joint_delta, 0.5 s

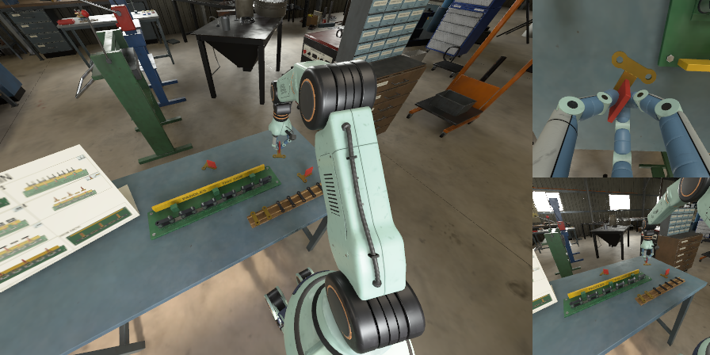R joints 16 36 76 3 59 -79, 556 -165 90, 1 -1 -100, 48 88 0, 2, tips 0 -11 147, 6 5 145, -5 5 146. Torso joints 261. Base. Head -28 52. Camera 40 175 643, 54 -29 -79, -47 -88 0

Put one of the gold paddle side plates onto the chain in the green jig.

R382395661466449432498t500515493i487491491m514490490 B500500500
